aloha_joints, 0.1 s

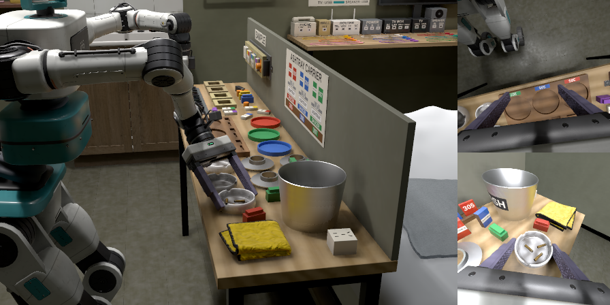R joints 96 2 -130 90 66 -92 -31, 521 -166 23, 45 -62 -64, -81 -59 0, 95. L joints 96 68 -91 121 -86 92 -127, 381 293 128, 0 0 -100, 0 100 0, 128. Torso joints 316. Base. Camera 435 -1337 606, 5 93 -36, 100 -6 0
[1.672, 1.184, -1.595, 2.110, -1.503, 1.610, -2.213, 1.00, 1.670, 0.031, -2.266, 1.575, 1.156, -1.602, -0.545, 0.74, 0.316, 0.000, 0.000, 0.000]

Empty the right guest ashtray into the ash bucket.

[1.670, 1.186, -1.596, 2.111, -1.505, 1.608, -2.213, 1.00, 1.737, 0.043, -2.250, 1.619, 1.200, -1.616, -0.558, 0.66, 0.317, 0.000, 0.000, 0.000]
